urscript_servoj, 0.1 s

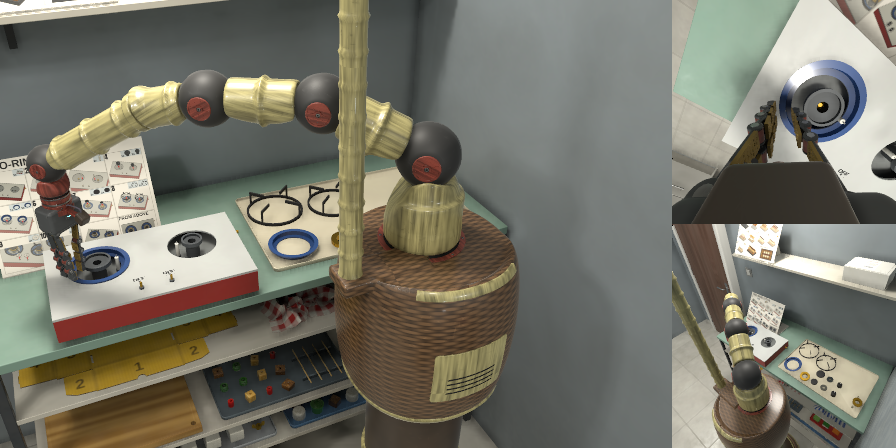R joints -57 66 15 40 0 59 21, 472 689 120, 0 0 -100, 60 -80 0, 24. Torso joints 408. Base. Camera -943 639 1079, 76 -34 -55, -40 -92 1
servoj([-1.0001, 1.1478, 0.2592, 0.6920, 0.0016, 1.0371, 0.3581])
rq_move(209)
set_torso([0.408])
set_base([0.000, 0.000, 0.0000])

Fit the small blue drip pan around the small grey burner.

servoj([-0.9797, 1.0192, 0.3329, 0.8157, 0.0022, 0.9708, 0.3376])
set_base([0.000, 0.000, 0.0001])
